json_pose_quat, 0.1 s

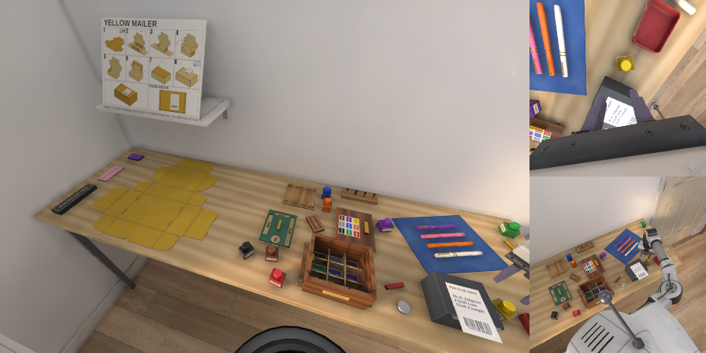R 609 -487 137, 0 0 -100, -76 -65 0, 42. Base. Camera 251 25 655, 72 22 -65, 30 -96 0
{"arm": {"position": [0.609, -0.487, 0.137], "rotation": [0.001, 0.908, -0.419, -0.001], "gripper": 0.042}, "base": [0.000, 0.000, 0.000]}

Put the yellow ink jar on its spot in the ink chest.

{"arm": {"position": [0.613, -0.520, 0.122], "rotation": [0.004, 0.892, -0.452, 0.002]}}
